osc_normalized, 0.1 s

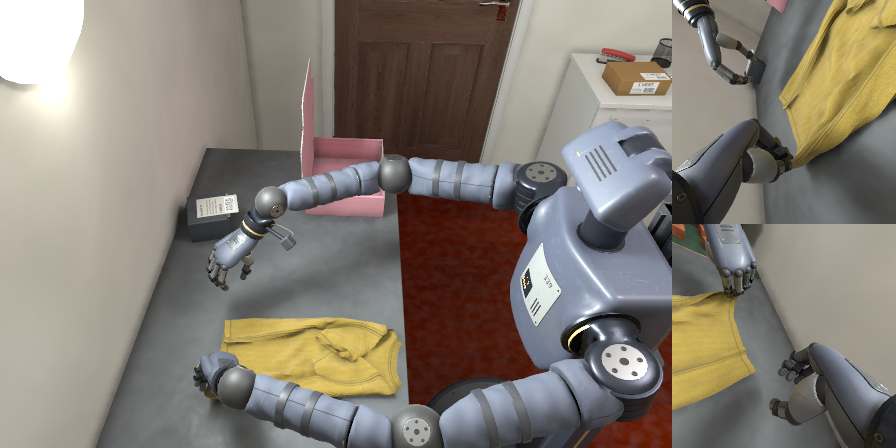R 757 -153 910, 12 -2 -99, 79 60 9, 35, tips 14 22 125, 21 72 126, 4 72 125, -13 73 122, -28 75 109. L 767 101 861, 43 6 -90, -13 99 0, 0, tips 13 -45 124, 20 -54 127, 4 -49 125, -12 -47 122, -27 -49 109. Base. Camera 523 635 1879, -1 -71 -70, -100 0 1

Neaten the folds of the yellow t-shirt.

[0.000, 0.000, 0.000, 0.000, 0.000, 0.000, 0.27, 0.000, 0.000, 0.000, 0.000, 0.000, 0.000, 0.000, 0.000, 0.000, 0.000, 0.000, 0.000, 0.000, 0.000, 0.000, -0.002, -0.024, 0.026, 0.042, -0.009, 0.010, 1.00, 0.000, 0.000, 0.000, 0.000, 0.000, 0.000, 0.000, 0.000, 0.000, 0.000, 0.000, 0.000, 0.000, 0.000, 0.000, 0.000, 0.000, 0.000]
